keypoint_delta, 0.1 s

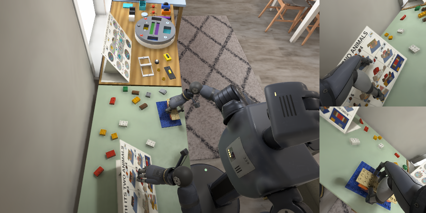R 173 1108 689, 1 100 -8, -98 0 -19, 27, tips 16 18 107, 17 75 108, 6 45 63, -10 43 56, -22 42 51. L 48 957 260, 0 100 0, 94 0 -34, 96, tips 15 12 123, 21 -106 124, 4 -106 125, -13 -107 122, -28 -104 102. Base. Camera 1159, 6 83 55, 100 -8 0

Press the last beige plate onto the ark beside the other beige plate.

R500502500485500497515500503t500506499i501493498m500500500r500500500l501500500 L500500500 B500500500
